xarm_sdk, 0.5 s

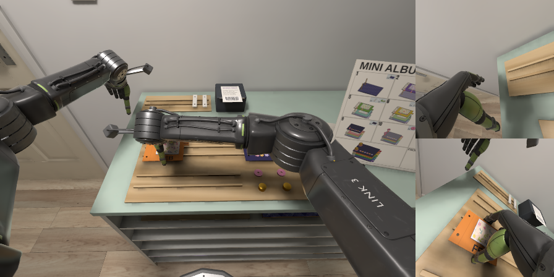R 479 187 820, 1 0 -100, 99 13 1, 87, tips 15 -2 125, 24 100 126, 6 100 125, -10 40 64, -21 39 58. L 671 394 855, -4 10 -99, -85 -52 -2, 96, tips 15 12 123, 21 -106 124, 4 -106 126, -12 -107 122, -28 -104 102. Base. Head 6 46. Camera 103 11 1275, 69 7 -72, 10 -100 0
right.set_servo_cartesian([478.8, 186.9, 819.9, 179.4, 0.1, 97.2])
right.set_gripper_position(774)
right.move_thumb(14.8, -2.4, 125.4)
right.move_index(23.5, 100.2, 125.9)
right.move_middle(6.0, 99.8, 125.3)
right.move_ring(-9.8, 40.1, 64.2)
right.move_little(-21.1, 39.1, 57.7)
left.set_servo_cartesian([670.8, 394.1, 854.5, -179.1, 6.4, -58.4])
left.set_gripper_position(850)
left.move_thumb(15.2, 12.3, 122.8)
left.move_index(21.0, -106.2, 124.0)
left.move_middle(3.8, -106.3, 125.7)
left.move_ring(-12.2, -106.8, 121.9)
left.move_little(-27.9, -104.3, 102.2)
base.move(0.0, 0.0, 0.0)
head.move(5.7, 45.8)

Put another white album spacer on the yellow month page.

right.set_servo_cartesian([480.5, 169.7, 869.3, 179.4, 0.1, 97.2])
right.set_gripper_position(633)
right.move_thumb(15.4, 8.1, 126.2)
right.move_index(23.5, 95.3, 126.7)
right.move_middle(6.0, 92.2, 125.2)
right.move_ring(-9.7, 39.9, 58.7)
right.move_little(-19.9, 39.1, 54.1)
left.set_servo_cartesian([671.1, 394.4, 854.3, -179.1, 6.4, -58.4])
left.move_thumb(15.0, 13.1, 122.7)
left.move_index(20.9, -106.7, 124.3)
left.move_middle(3.8, -106.5, 125.6)
left.move_ring(-12.2, -106.9, 121.8)
left.move_little(-27.7, -103.8, 102.5)
